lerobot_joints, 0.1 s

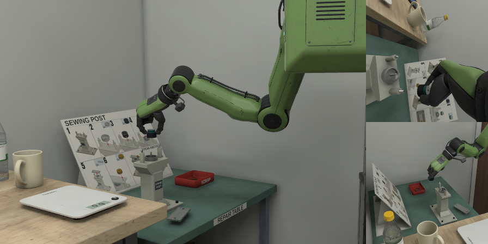R joints 10 26 108 -74 -13, 537 -375 1020, 9 -56 -82, 99 13 2, 17, tips 15 23 124, 15 65 126, 7 45 63, -10 43 55. Torso joints 840. Base. Camera 161 1093 1265, 18 -97 -14, -98 -18 -2
{"j1.pos": 9.8, "j2.pos": 26.0, "j3.pos": 107.9, "j4.pos": -74.5, "j5.pos": -13.3, "grip.pos": 17, "thumb_x.pos": 15.0, "thumb_y.pos": 23.5, "thumb_z.pos": 124.1, "index_x.pos": 14.9, "index_y.pos": 65.1, "index_z.pos": 125.6, "middle_x.pos": 6.7, "middle_y.pos": 45.0, "middle_z.pos": 62.6, "ring_x.pos": -9.8, "ring_y.pos": 43.2, "ring_z.pos": 55.5, "t1.pos": 840.1, "forward.pos": 0.0, "left.pos": 0.0, "turn_left.pos": 0.0}

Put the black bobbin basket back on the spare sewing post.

{"j1.pos": 6.9, "j2.pos": 21.3, "j3.pos": 113.5, "j4.pos": -74.8, "j5.pos": -19.4, "grip.pos": 1, "thumb_x.pos": 15.7, "thumb_y.pos": 35.1, "thumb_z.pos": 121.6, "index_x.pos": 17.0, "index_y.pos": 53.7, "index_z.pos": 122.5, "middle_x.pos": 6.7, "middle_y.pos": 45.1, "middle_z.pos": 62.7, "ring_x.pos": -9.8, "ring_y.pos": 43.2, "ring_z.pos": 55.4, "t1.pos": 840.1, "forward.pos": 0.0, "left.pos": 0.0, "turn_left.pos": 0.0}
